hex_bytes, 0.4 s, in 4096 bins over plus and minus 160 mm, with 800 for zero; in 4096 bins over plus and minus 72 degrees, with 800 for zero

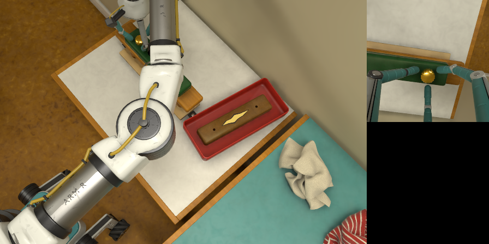R -92 880 551, 0 100 0, -34 0 94, 42, tips 0 -27 200, 24 14 199, -24 14 200. Camera 1018, 3 94 33, 100 -3 0

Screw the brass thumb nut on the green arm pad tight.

7FD8037F57FA80828AC1A8007F37FE800800800800800800
